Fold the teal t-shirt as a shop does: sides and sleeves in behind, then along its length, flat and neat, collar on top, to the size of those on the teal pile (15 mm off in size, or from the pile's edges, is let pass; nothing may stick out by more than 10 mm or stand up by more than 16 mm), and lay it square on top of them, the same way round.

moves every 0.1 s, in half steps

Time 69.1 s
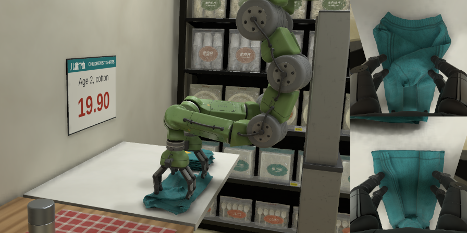C511 R514626627501600500595499469102t518441647i518558646m482559647r482441647e590560634 L499626575500600500405500531094t518555646i518446646m482446646r482554647e565561535

R502518499 L503518505
R502514499 L503516505
R502510499i500501500m500501500r500499500 L502510503
R502506499 L501506502t500502500i500498500m500498500r500502500
Rt500499500i500502500m500501500r500499500 L500502500t500500501i500499500m500499500r500501500
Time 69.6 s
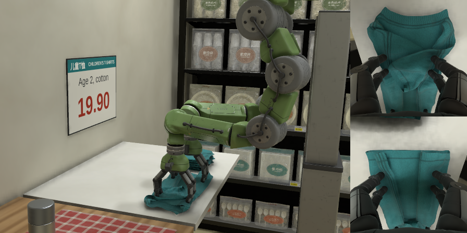C511 R514630627501600500595499469102t518441647i518559646m482559647r482441647e590561634 L499630576499600500405499531094t518555646i518446646m482445646r482555647e564562535

R500500500r500499500 L498502501t500504500i500496500m500496500r500504500
Rt500499500i500502500m500502500r500498500 L498502501t500502500i500498500m500498500r500503500
L498502501t500506500i500496500m500495500r500506500
Rt500499500i500502501m500502500r500498500 L498502501t500504500m500497500r500504500
Rm500502500r500498500 L497502499t500506500i500495500m500494500r500506500
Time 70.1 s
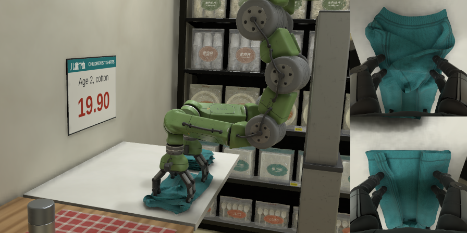C511 R514630627501600500595499469105t518440647i518561646m482561647r482439647e590561634 L498630577499600500405499531103t518560647i518442646m482441646r482560647e564562535

Rt500498500i500503501m500502500r500497500 L497502499m500496500
Ri500502500m500502500 L498500501t500505499i500494500m500494500r500506499
R500500500t500498500 L498500501i500495500
Rt500499500i500501499 L498500501t501505499i500494500m500494500r500505499
Rr500499499 L498500501t501504500i500497500
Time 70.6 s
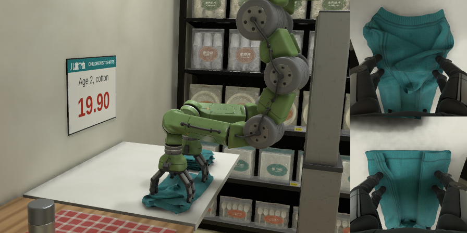C511 R514630627501600500595499469110t518438647i518563647m482563647r482437647e590561634 L498630577500600500405500531114t518565646i518435646m482435647r482565646e563562536

Li500501500r500501500
L500500500m500499500r500498500
Lt499497501i500502501r500497501
Ri500499500 Lt499490502i500509502m500509502r500489502
Lt499484502i500518503m500519503r500481503
Lt500479502i500528503m500529504r500472503
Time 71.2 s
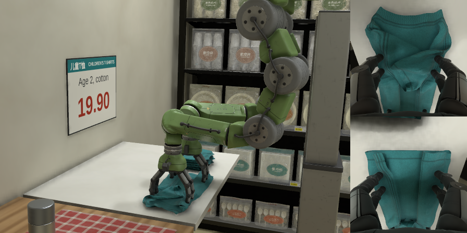C511 R514630627501600500595499469110t518437647i518563646m482563647r482437646e590561634 L497630577500600500405500531104t518560648i518441648m482438648r482559648e562562536

Rt501500500 Lt500483501m500524502
Rr500500501 Lt500493500i500509500m500511500r500489500
Lt500500499i500499499m500500499r500499499
Rr500501501 Lt500498498i500498497m500499497r500500497
Li500498498m500498498r500501498
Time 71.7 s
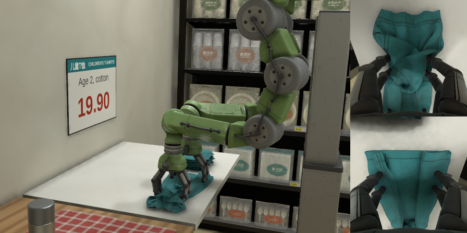C511 R514630627501600500595499469109t519437647i518563646m482563647r482437647e590561634 L497630577499600500405499531073t518546648i518458649m482456649r482542648e563562536

Lt500496499i500500498m500500498r500500499
Rt499500500 Lt500495500i500502499m500502499r500498500
Lt500496500i500502499m500502499
hold
Lt500497500m500501500
Li500501500r500498500
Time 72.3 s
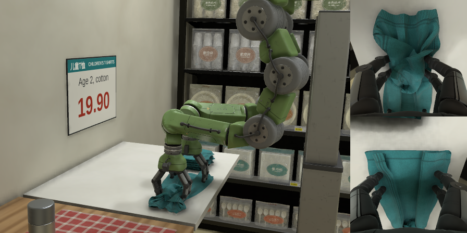C511 R514630627501600500595499469109t518437647i518563646m482563647r482437647e590561634 L497630577500600500405499531064t518539647i518460647m482458647r482540647e563562536

Rr500501499
Lm500501500
hold
Lt500499500
Rr500499500
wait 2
Lm500501500
Rr500500501 Lt500504501i500496501m500497501r500503501
Rt501500500 Lt500517501i500484501m500485501r500516501
Lt500527500i500475500m500476500r500525500
Lt500524499i500476499m500477499r500526499
Lt500520497m500484498r500521497
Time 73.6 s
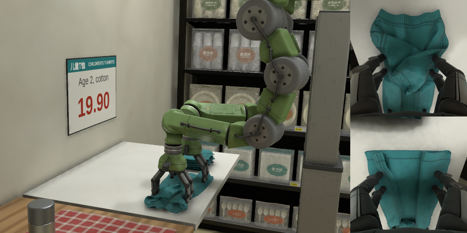C511 R514630627501600500595499469109t519437647i518563646m482563647r482438647e590561634 L497630577499600500405499531107t518562648i518439648m482438648r482561648e563562536

Rt499500500 Lt500513497m500494499r500514497
Lt500509497r500509497
Lt500499500r500502499
Lt500494502r500496501
Lr500494502
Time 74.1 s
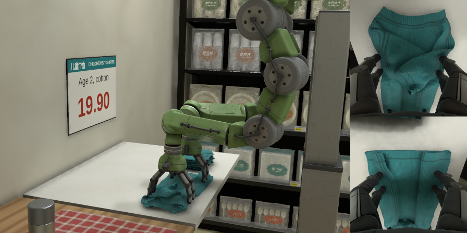C511 R514630627501600500595499469109t518437647i518563646m482563647r482438647e590561634 L497630577500600500405500531125t518573645i518432647m482432647r482573645e563562536

Rr500500499 Lt500496501
Lt500500501i500498500m500499500r500499501
Lt500501500
L502500499m500499500
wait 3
Rt501500500 L502488499
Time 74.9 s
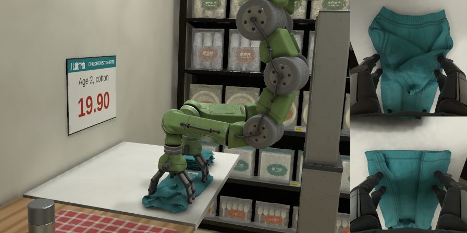C511 R514630627501600500595499469109t518437647i518563646m482563647r482438646e590561634 L497630577500600500405500531123t518569647i518430647m482431647r482570647e563562536

L502478499
L500474500
L500476500
L502482499
L503486501
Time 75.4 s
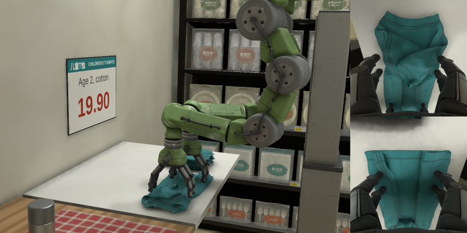C511 R514630627501600500595499469109t519437647i518563646m482563647r482438646e590561634 L497625577500600500405500531123t518569647i518430647m482431647r482569647e563561536

Rt499500500
hold
hold
Lt500498501i500503501m500503501r500498501
Lt500491502i500512503m500512503r500489503
L500498500t500495500i500505500m500504500r500496500
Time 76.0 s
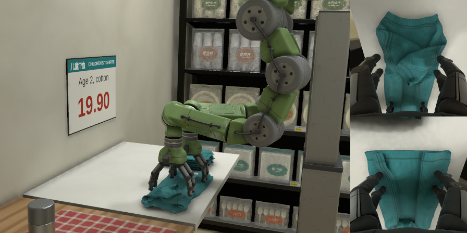C511 R514630627501600500595499469109t518437647i518563646m482563647r482438646e590561634 L497624577500600500405500531118t518567648i518433647m482434647r482567648e563561536

Lm500502499r500498499
L498498501t500500498i500500498m500500498r500501498
Rt501500500 L498500501t500499499r500499499
L496500500t500497500i500504500m500504500r500497500
Lt500496500i500503500r500496500
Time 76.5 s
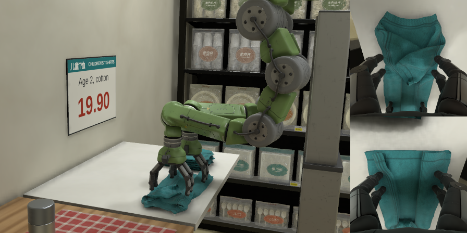C511 R514630627501600500595499469109t519437647i518563646m482563647r482438646e590561634 L496624577500600500405500531108t518562646i518438647m482438647r482563647e562561537

L497498502t500496500i500505500m500505500r500496500
L497500502t500497500r500496500
Rt499500500 L496500500t500498500i500505500m500505500r500496500
L496500500t500498500i500504500m500504500r500496500
L497500502t500497500r500496500
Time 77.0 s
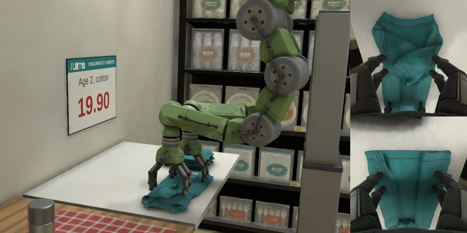C511 R514630627501600500595499469109t518437647i518563646m482563647r482438646e590561634 L495624578500600500405500531097t518558647i518444647m482444647r482557647e561561537

L500504500t500497500
L502510499i500506501m500506501r500495501
L502514499t500489501i500518500m500518500r500483500
L500516500t500499500i500502500m500502500r500499500
L500518500i500495499m500495499r500503499
